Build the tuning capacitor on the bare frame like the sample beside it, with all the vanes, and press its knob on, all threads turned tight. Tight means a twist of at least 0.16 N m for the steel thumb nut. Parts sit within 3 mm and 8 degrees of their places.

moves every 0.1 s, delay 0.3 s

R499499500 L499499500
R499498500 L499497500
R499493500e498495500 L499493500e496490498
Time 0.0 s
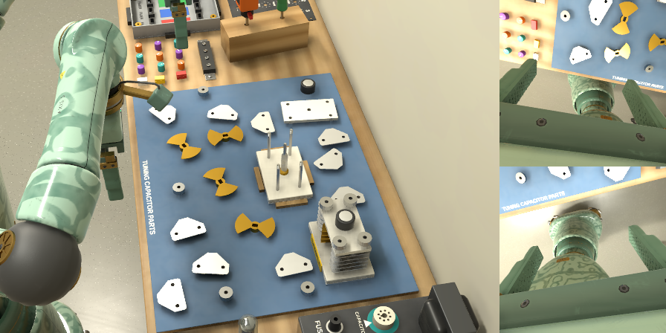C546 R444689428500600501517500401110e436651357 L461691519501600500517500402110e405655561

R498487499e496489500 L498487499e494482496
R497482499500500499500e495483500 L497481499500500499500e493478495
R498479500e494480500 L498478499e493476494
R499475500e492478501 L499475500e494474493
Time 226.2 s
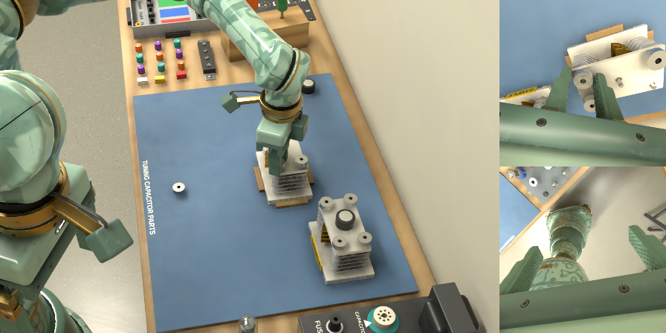C546 R450639339500600500470500405110e393602297 L507724462501600500523500597029e464662519

L499499500500442500500
L499499500500442500500
L500500500500441500500
L500500500500441500500
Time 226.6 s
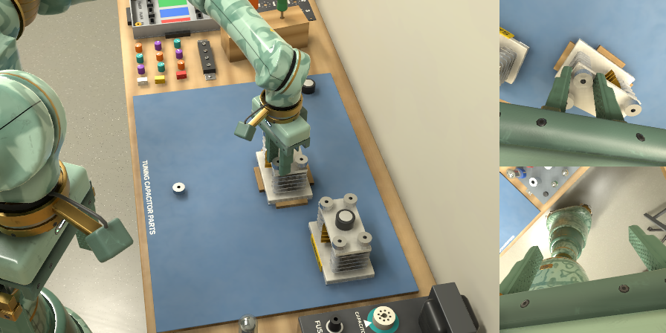C546 R450639339500600500470500405110e393602297 L507724462501600500438500579029e464660520

L500499500500442500500
L499499500500442500500
L499500500499442500500
L500500500499441500500
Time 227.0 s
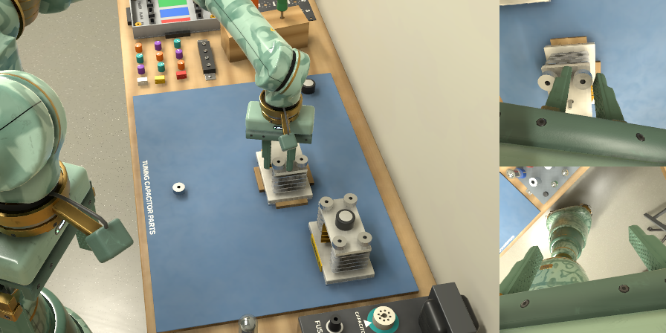C546 R450639339500600500470500405110e393602297 L507724462501600500400501501029e465658520

L500499500500441500500
L499499500500442500500
L499500500500442500500
L500500501500442500500
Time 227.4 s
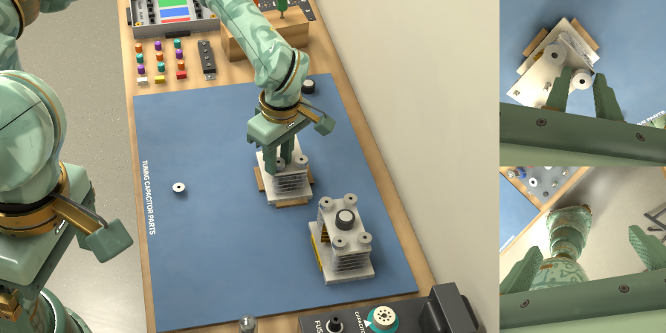C546 R450639339500600500470500405110e393602297 L507724462501600499437500422029e465656520

L500499500500441500500e502493499
L500499500499443500500
L500499500499454500500
L499500500500470500488
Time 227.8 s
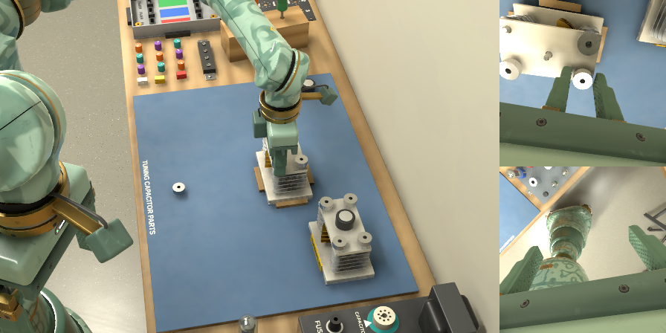C546 R450639338500600500470500405110e393602297 L507724462501600500521500402029e466655519

L499500500500495500500
L500500500500520500500
L500499500500540500500
L500499500500553500500
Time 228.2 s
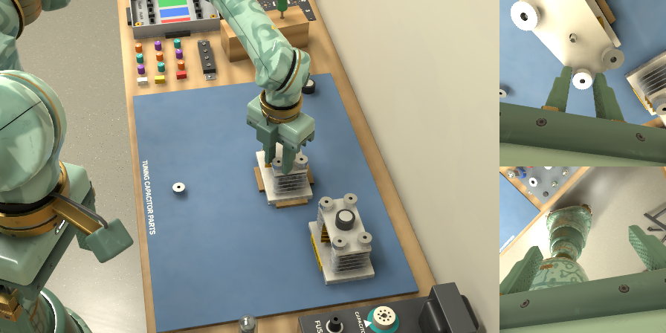C546 R450639339500600500470500405110e393602297 L507724462501600500578499438029e466653519

L500499500500558500493
L500499500500559500504
L500499500500559500500
L500499500500558500500
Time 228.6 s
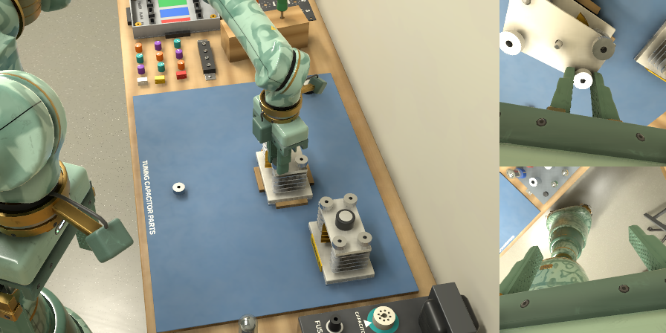C546 R450639339500600500470500405110e393602297 L507724462501600500536500407022e466654519

L500500500500558500500
L500500500500559500500
L500500500500558500500e500501500
L500500500500558500500
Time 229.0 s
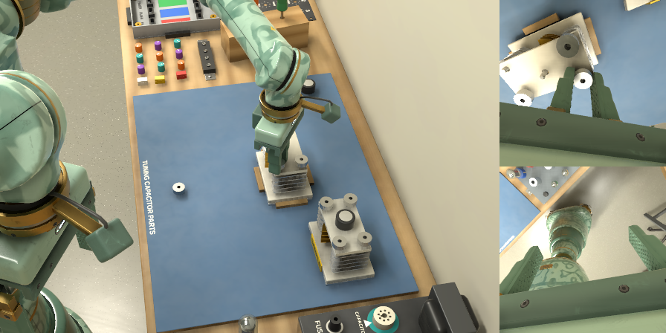C546 R450639339500600500470500405110e393602297 L507724462500600500449500414022e465656520

L500500499500558500500
L500500499500559500500
L499500500500559500500
L499500500500558500500
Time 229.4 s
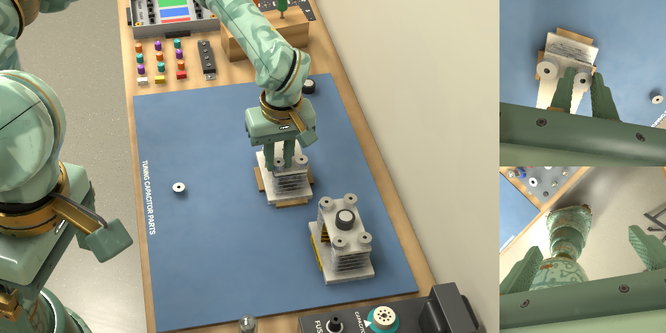C546 R450639339500600500470500405110e393602297 L507724462500600500401500485022e465658520

L499500500500558500500
L499500500500559500500
L499500500500559500500
L499500500500558500500
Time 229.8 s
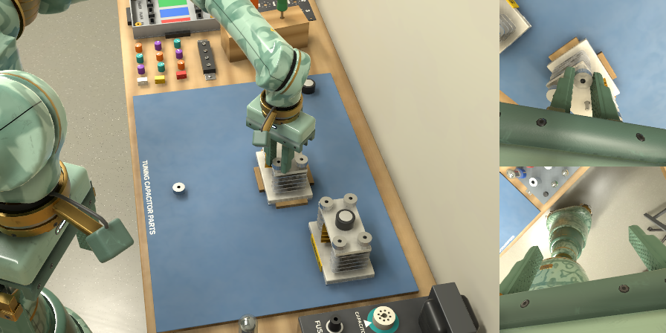C546 R450639338500600500470500405110e393602297 L507725462500600500427500568022e464660520

L499500500500558500500
L499500500500559500500
L499500500500558500500
L499500500500556500500
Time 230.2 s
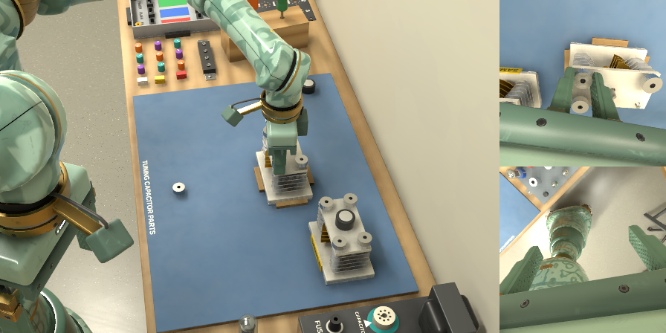C546 R450639338500600500470500405110e393602297 L507725462500600500497500600022e464662519

L499500500500547500500
L499500500500533500500
L499500500500517500500
hold
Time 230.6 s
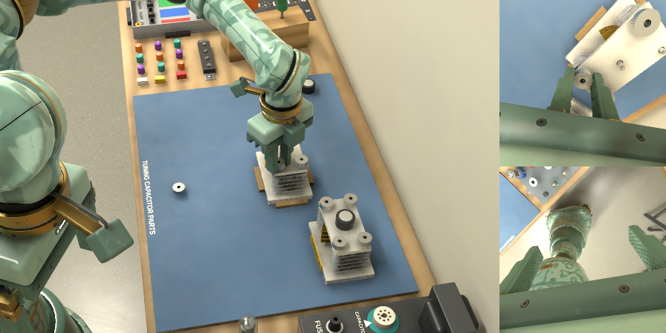C546 R450639338500600500470500405110e393602297 L507725462501600500582500557022e463664519

L500500500500501500500
hold
hold
L499500500500488500510
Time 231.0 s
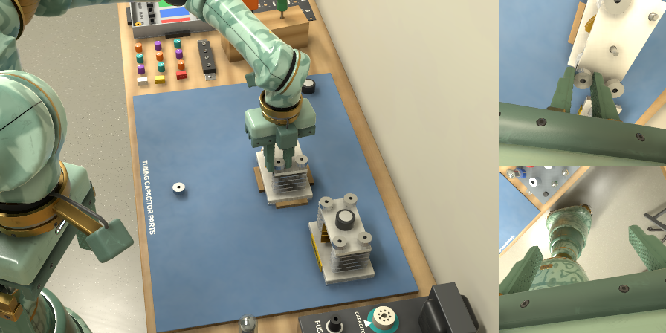C546 R450639339500600500470500405110e393602297 L507725462501600500596500529022e463665519

L499500500500475500507
L500499501500462500500
L500499501500451500500e502493501
L500499500500446500500
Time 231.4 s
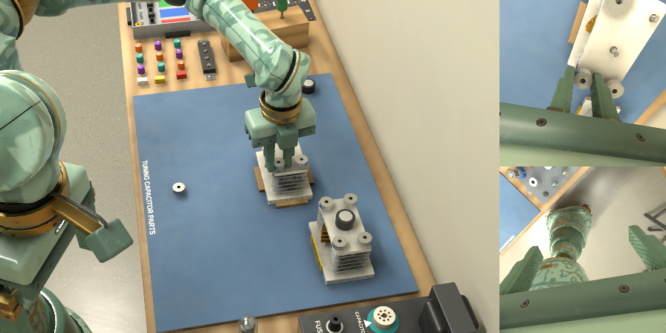C546 R450639339500600500470500405110e393602297 L507725462501600500595500531022e463665519

L500499500500445500500
L500500500500445500500
L499500500500445500500
L499499500500446500500
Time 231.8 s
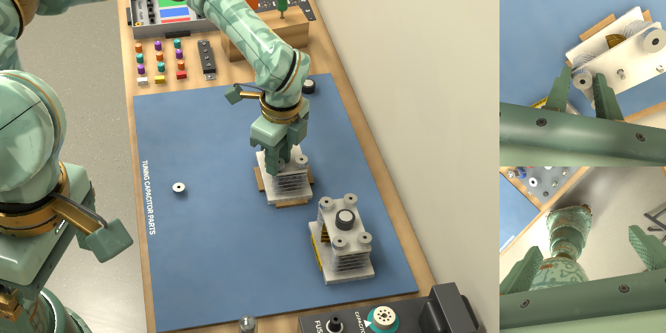C546 R450639339500600500470500405110e393602297 L507725462500600500549500587029e463663519

L500499500500446500500
L500500500500446500500
L500500500500445500500
L499499500500445500500
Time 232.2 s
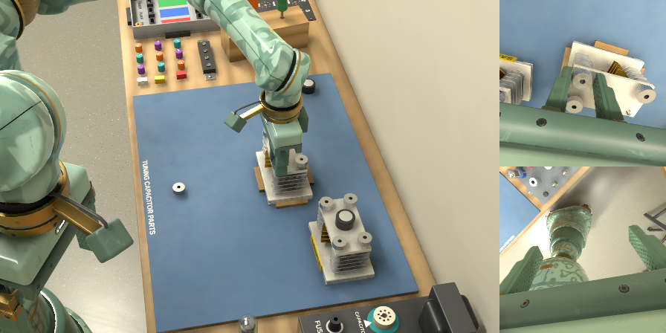C546 R450639339500600500470500405110e393602297 L507725462500600500468500595029e464661520

L499499500500446500500
L500499500500446500500
L500500500500445500500
L499500500500445500500e502493500
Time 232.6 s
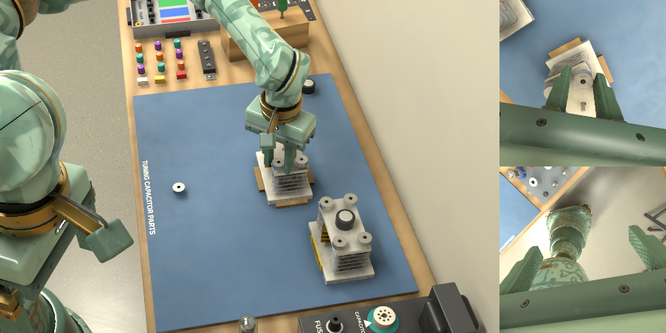C546 R450639339500600500470500405110e393602297 L507725462501600500408501540029e464659520

L499499500500446500500
L500499500499446500500
L500500500499446500500
L499500501500445500500
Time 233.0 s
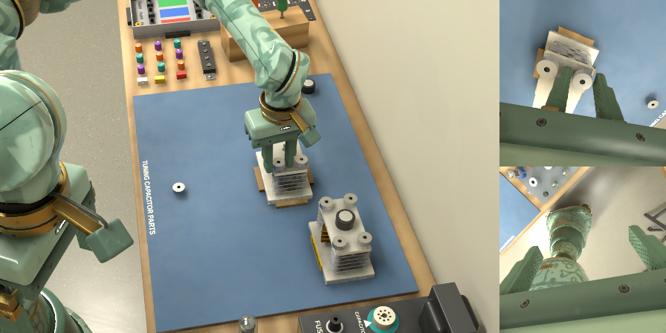C546 R450639339500600500470500405110e393602297 L507725462501600500409501458029e465657520

L499499500500445500500
L500499500500446500500
L500500500500448500500
L499500500500457500500
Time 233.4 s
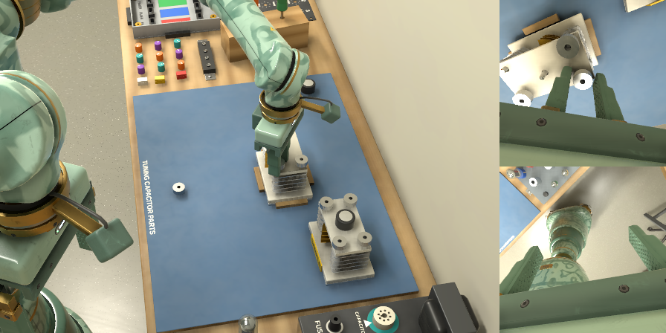C546 R450639339500600500470500405110e393602297 L507725462501600500470500405029e465655520

L499499500499471500471
L500499500499495500500
L500500500500518500500
L500500500500536500500
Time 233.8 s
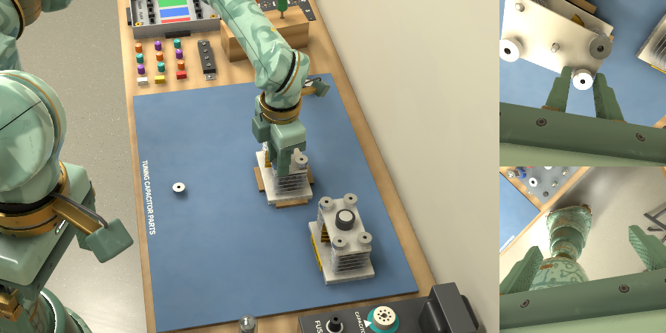C546 R450639339500600500470500405110e393602297 L507725462501600500544500410029e466654519

L500500500500548500500
L500500500500552500500
L500500500500553500500
L500500500500553500500
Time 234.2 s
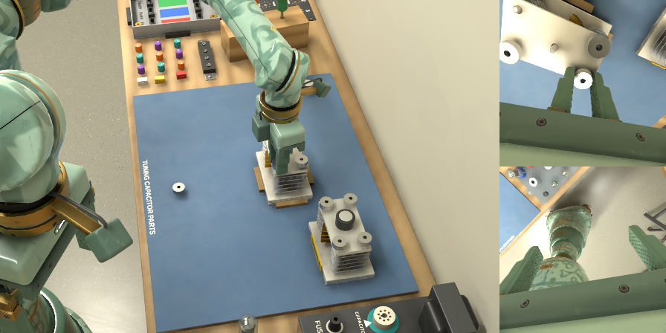C546 R450639339500600500470500405110e393602297 L507725462501600500526499403021e466655520

L500500500500552500500e500500500
L500500500500553500500
L500500500500553500500
L500500500500553500500
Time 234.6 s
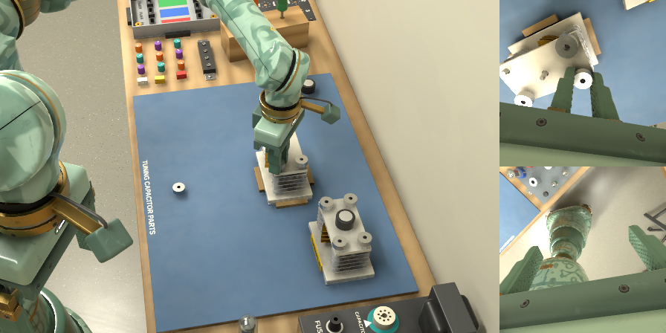C546 R450639339500600500470500405110e393602297 L507725462501600499448500414021e465657520

L500500500500552500500
L500500500500553500500
L500500500500553500500
L499500500500553500500
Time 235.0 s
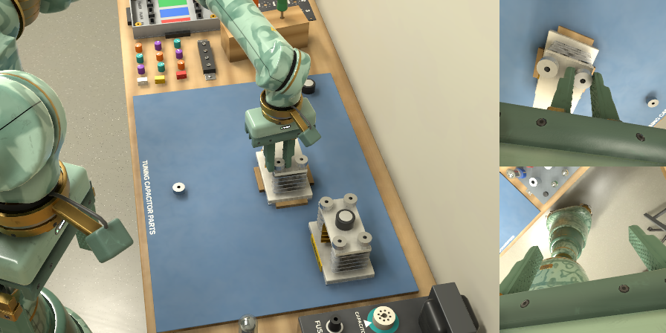C546 R450639339500600500470500405110e393602297 L507725462500600500402500478021e465658520

L499500500500553500500
L499500500500552500500
L499500500500552500500
L499500500500552500500
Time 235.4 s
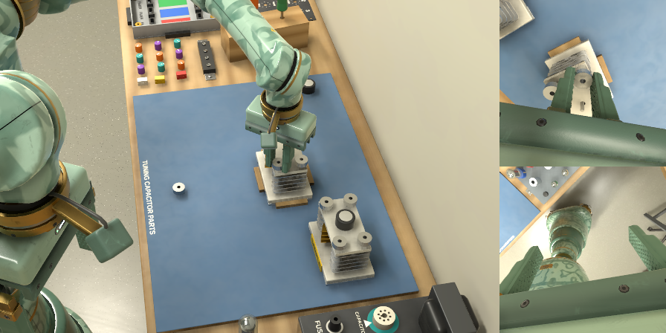C546 R450639338500600500470500405110e393602297 L507725462500600500417500556021e464660519

L499500500500551500500
L499500500500542500500
L499500500500530500500
L499500500500516500500
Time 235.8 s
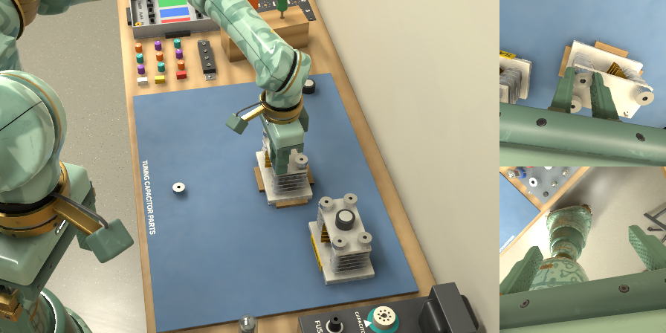C546 R450639338500600500470500405110e393602297 L507725462500600500483500599021e464661519

hold
hold
L499500500500507500500
L499500500500514500500
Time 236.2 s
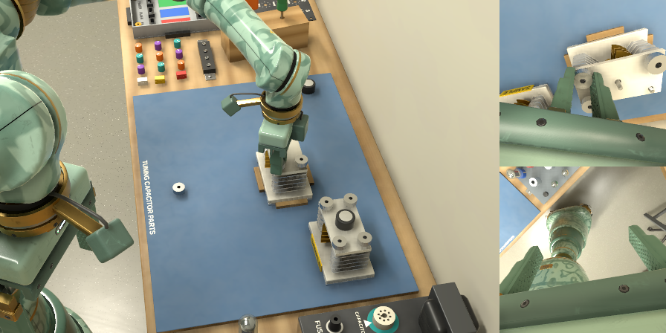C546 R450639339500600500470500405110e393602297 L507725462500600500528500596021e464663519

L499500500500521500500
L499500500500526500500
L499500500500523500500
L499500500500517500500
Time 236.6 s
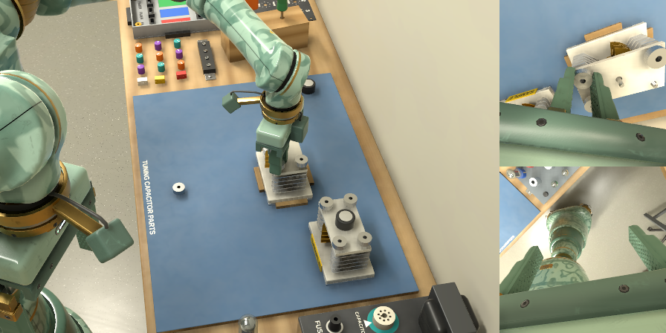C546 R450639339500600500470500405110e393602297 L507725462500600500539499592021e463663519

L500500500500509500500
hold
hold
L500500500500501500500
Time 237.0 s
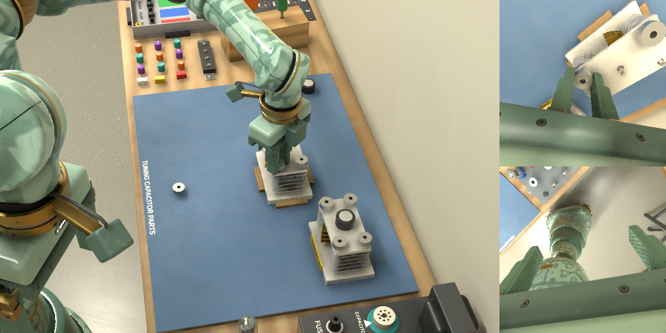C546 R450639339500600500470500405110e393602297 L507725462501600500567499575021e463664519

L500500500500501500510
hold
hold
hold
L499497500
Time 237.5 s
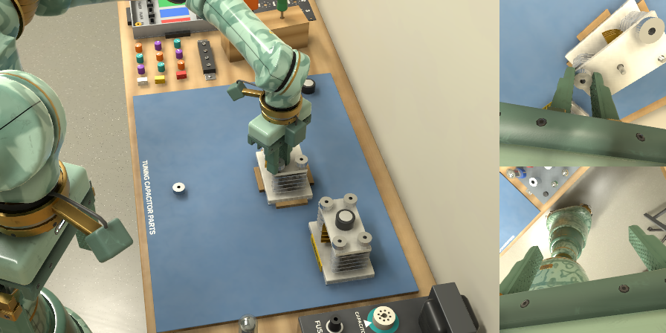C546 R450639339500600500470500405110e393602297 L507725462501600500568499573031e463664519

L498487500500499500500
L497477501500495500500
L492472501500484500500
L485473501500471500500
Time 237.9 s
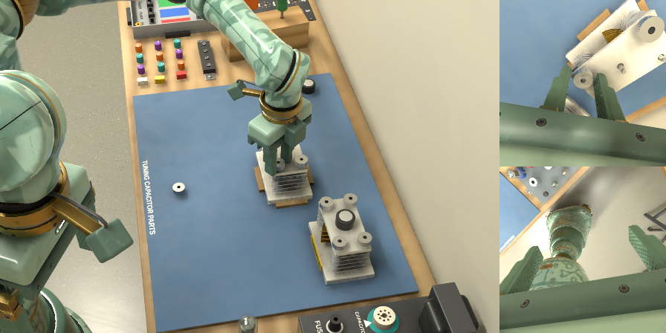C546 R450639339500600500470500405110e393602297 L507724462500600500569499573031e463664519

L478483501500459501500
L474495501499450501500
L473500501500447500500
L472500502500446500500
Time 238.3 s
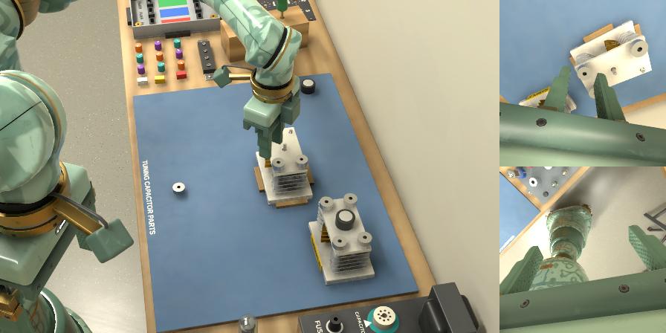C546 R450639338500600500470500405110e393602297 L502713462501600500542499591031e463658522

L473499502500446500500
L473499501500447501500e493491510
L472500501500446501500e494491508
L473500502500446501503
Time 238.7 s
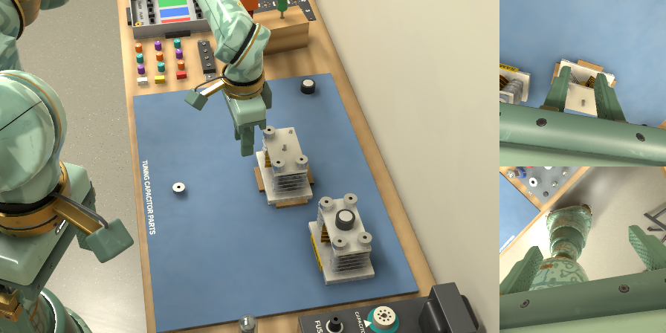C546 R450639339500600500470500405110e393602297 L490712463501600500463501593031e459654528

L473503501500446500500
L473509501500447500500
L472522502499446501500
L473535502499447501500
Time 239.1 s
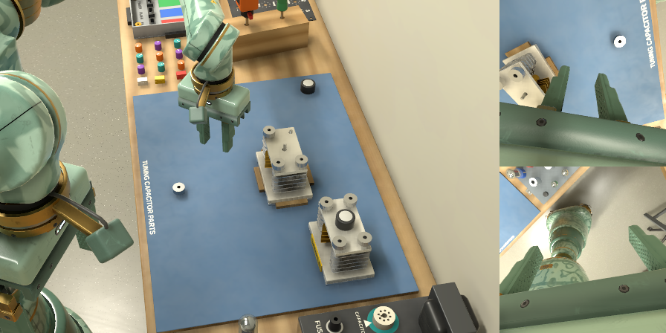C546 R450639338500600500470500405110e393602297 L478713463501600500407501536034e456651532

L475541501500451500500
L478540500500458500500
L485530500500472500500
L493518501500486500500
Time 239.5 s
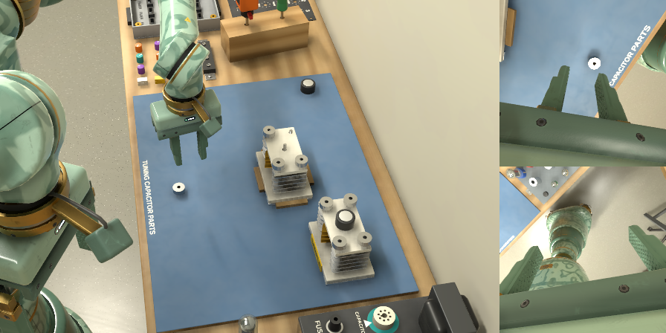C546 R450639339500600500470500405110e393602297 L466725464501600500409500458034e453653534

L497508501500494500500
L499502500
hold
hold
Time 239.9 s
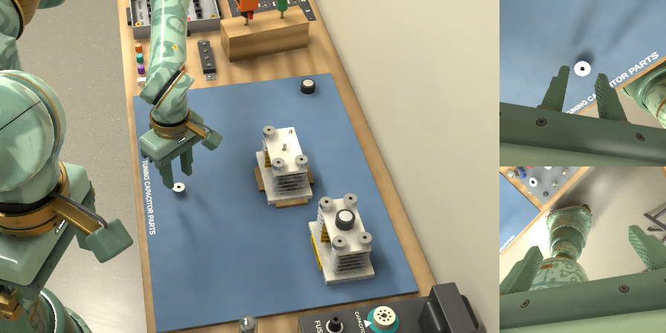C546 R450639338500600500470500405110e393602297 L461736464501600500430501428034e452660533

L500503500
L500507500
L500512500
L500515500
L499513500
